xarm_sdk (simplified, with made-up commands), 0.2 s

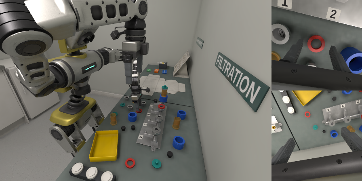R 390 -103 425, 0 0 -100, 0 100 0, 110. L 316 229 39, 18 0 -98, 1 -100 0, 63. Base. Camera 534 -532 594, -27 84 -46, 95 31 1
right.set_servo_cartesian([390.4, -102.8, 425.0, 180.0, 0.0, 179.9])
right.set_gripper_position(850)
left.set_servo_cartesian([316.4, 228.9, 39.2, -179.8, -10.1, 0.8])
left.set_gripper_position(488)
base.move(0.0, 0.0, 0.0)

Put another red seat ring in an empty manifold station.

right.set_servo_cartesian([390.6, -102.7, 425.0, 180.0, 0.0, 179.9])
left.set_servo_cartesian([316.4, 228.9, 22.2, -179.8, -10.1, 0.7])
